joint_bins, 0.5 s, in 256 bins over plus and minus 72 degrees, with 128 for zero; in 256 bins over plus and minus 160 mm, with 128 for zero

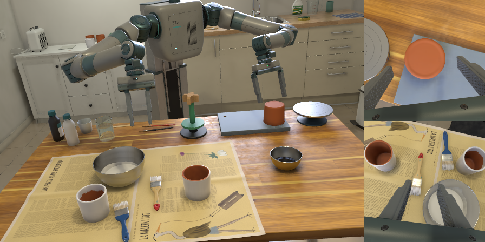R joints 52 69 -40 106 -122 91 54, 630 -559 250, 41 -22 -88, -48 -88 0, 52. L joints 69 36 -78 115 -124 87 64, 623 130 140, 36 -7 -93, -19 -98 0, 128. Torso joints 709. Base. Camera 1591 -987 731, -77 48 -43, 56 82 -9

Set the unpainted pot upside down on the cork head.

128 128 128 128 128 128 128 104 124 125 123 119 122 120 125 255 127 128 128 128
